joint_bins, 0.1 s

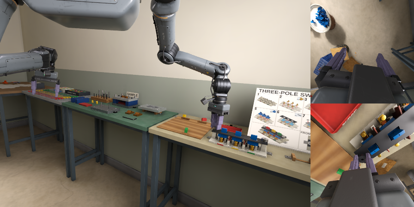R joints 55 4 112 93 73 -37 -124, 201 -556 65, 1 0 -100, -90 -43 -1, 23. L joints -23 15 3 129 14 -101 13, 314 358 177, 10 20 -97, 38 -91 -15, 94. Torso joints 608. Base. Camera -573 -210 334, 98 -4 -21, -3 -100 5

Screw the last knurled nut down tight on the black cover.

132 130 133 129 124 132 158 0 128 128 128 128 128 128 128 255 128 128 128 128
